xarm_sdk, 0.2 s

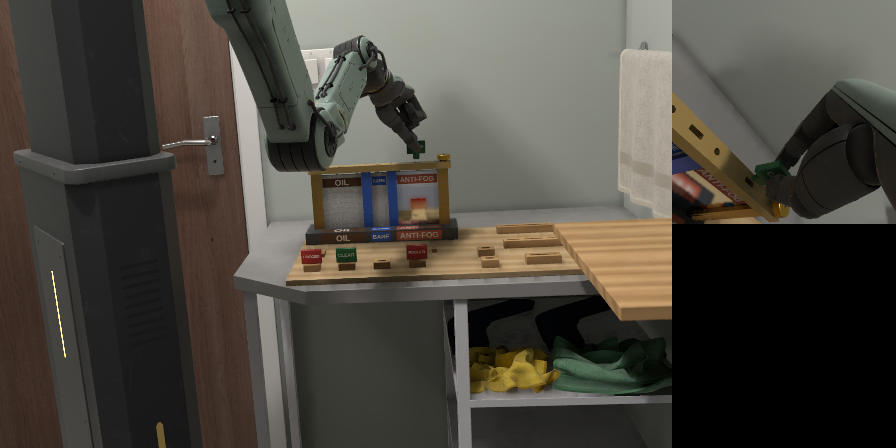R 685 378 220, 43 -24 -87, 70 70 15, 0, tips 19 45 148, 22 66 150, 8 54 76, -13 51 67. Base. Camera -390 -937 444, 53 82 -23, 83 -56 -7
arm.set_servo_cartesian([684.8, 378.4, 220.3, 170.0, 28.2, 130.3])
arm.set_gripper_position(0)
arm.move_thumb(19.4, 45.0, 148.3)
arm.move_index(22.1, 66.5, 150.1)
arm.move_middle(7.8, 54.0, 76.2)
arm.move_ring(-13.5, 51.5, 67.3)
base.move(0.0, 0.0, 0.0)

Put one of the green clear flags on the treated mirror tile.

arm.set_servo_cartesian([684.0, 377.9, 217.2, 168.3, 28.9, 129.5])
arm.move_thumb(21.3, 57.8, 143.9)
arm.move_index(24.3, 52.9, 145.3)
arm.move_middle(7.8, 54.0, 76.0)
arm.move_ring(-13.5, 50.8, 67.7)
base.move(-0.2, 0.0, 0.0)
